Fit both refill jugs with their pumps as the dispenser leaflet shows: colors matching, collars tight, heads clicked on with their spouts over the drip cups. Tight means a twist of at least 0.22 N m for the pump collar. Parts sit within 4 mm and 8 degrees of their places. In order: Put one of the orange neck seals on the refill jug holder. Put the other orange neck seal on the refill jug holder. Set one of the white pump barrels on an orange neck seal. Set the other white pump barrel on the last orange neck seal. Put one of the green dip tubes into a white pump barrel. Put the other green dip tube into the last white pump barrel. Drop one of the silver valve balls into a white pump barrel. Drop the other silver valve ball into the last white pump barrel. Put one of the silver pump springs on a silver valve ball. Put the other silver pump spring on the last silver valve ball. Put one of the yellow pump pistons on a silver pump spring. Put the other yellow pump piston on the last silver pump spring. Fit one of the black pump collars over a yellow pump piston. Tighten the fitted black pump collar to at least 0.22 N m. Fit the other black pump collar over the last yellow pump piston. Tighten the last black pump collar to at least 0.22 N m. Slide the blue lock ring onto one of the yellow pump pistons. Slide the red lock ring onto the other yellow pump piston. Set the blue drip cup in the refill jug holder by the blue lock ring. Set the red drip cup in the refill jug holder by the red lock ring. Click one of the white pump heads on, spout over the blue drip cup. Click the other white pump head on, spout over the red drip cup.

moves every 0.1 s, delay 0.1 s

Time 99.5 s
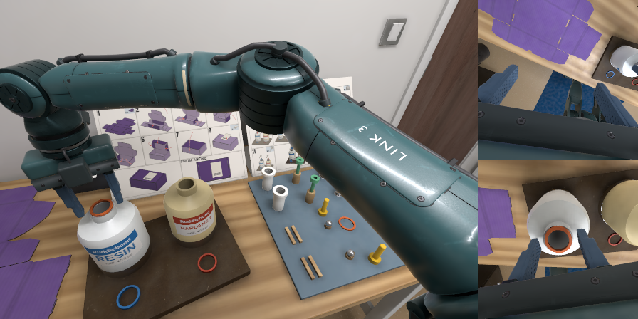C537 R435578319500600500585500552053e510521314 L365520284500600500588500547110e384493216 E481536

R507479501
R520476503500499500500e520483506
R535480506500498500500e535481512
R546485508
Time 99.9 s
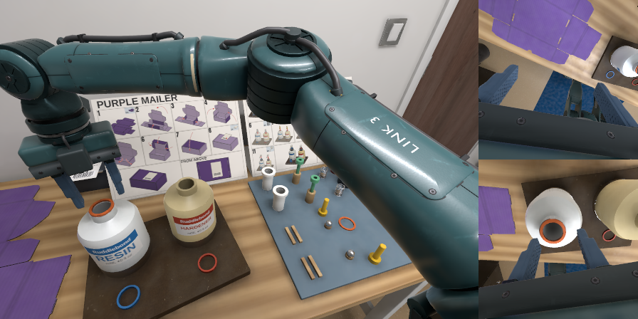C537 R440571320500600500585500553053e515517315 L365520284500600500588500547110e384493217 E481536

R550489508500499500500
R551494508
R552498508500498499500e550496510
R552501508e551498507
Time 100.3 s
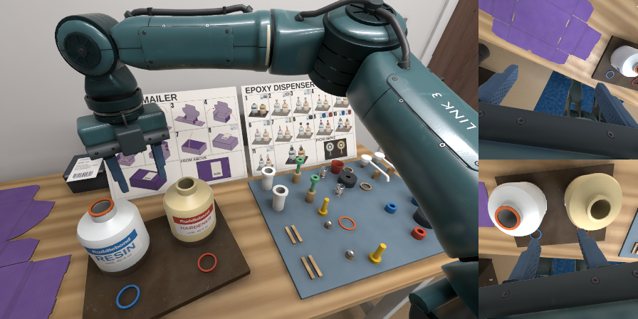C537 R460566323499600500584501554053e536512322 L365520284500600500588500547110e384493217 E481536

R552502508499498499500e551501504
R552505509e551505501
R552507509500498500503e551507498
R551509509
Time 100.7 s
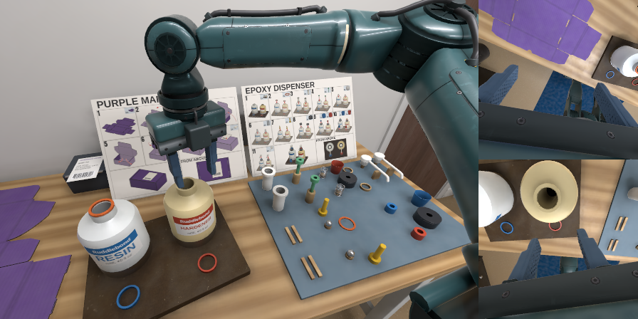C537 R483567327499600500582500557053e558512324 L365520284500600500588500547110e384493216 E481536

R550511508500499499500
R550514508500499499500
R550515508500498499500
R550516508e544514483
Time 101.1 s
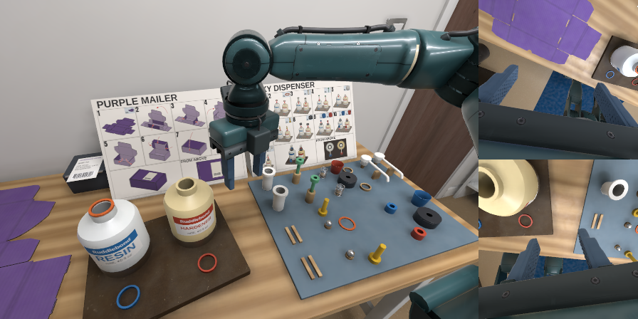C537 R505572330499600501581500558056e580518321 L365520284500600500588500547110e384493216 E481536

R549516508500498500500e542513479
R548516508
R548517508500499499500
R548518508500499499500
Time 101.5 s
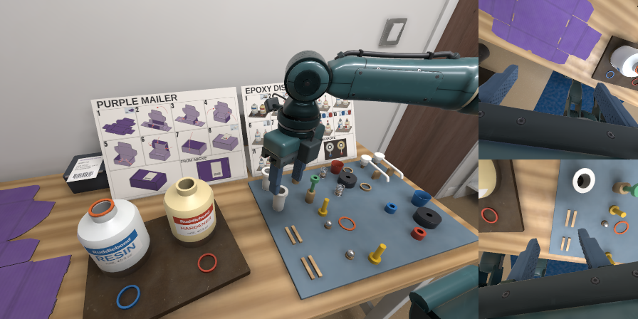C537 R529580334499600501579500561056e603527309 L365520284500600500588500547110e384493216 E481536

R548518508500498500500
R547519508
R546523508500499499500
R542529507500499499500
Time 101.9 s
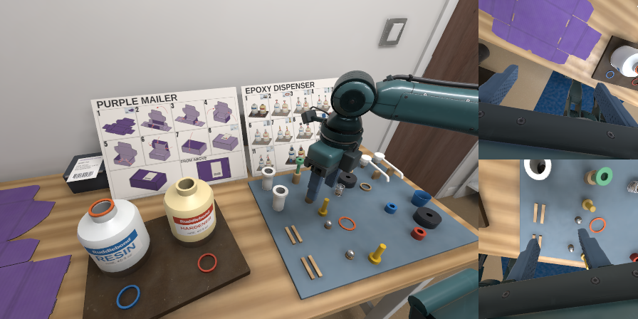C537 R548587337499600501578500562056e613534300 L365520284500600500588500547110e384493217 E481536

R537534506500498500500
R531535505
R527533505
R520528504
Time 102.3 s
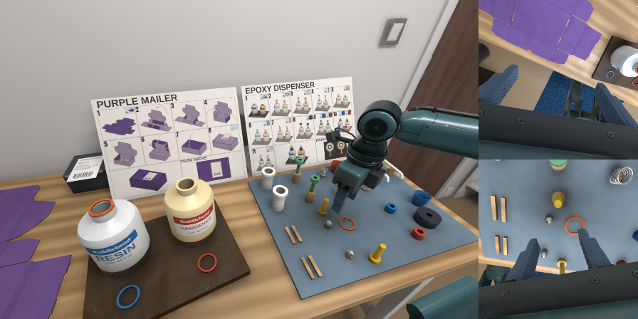C537 R566603340499600500577500564056e621541289 L365520284500600500588500547110e384493216 E481536

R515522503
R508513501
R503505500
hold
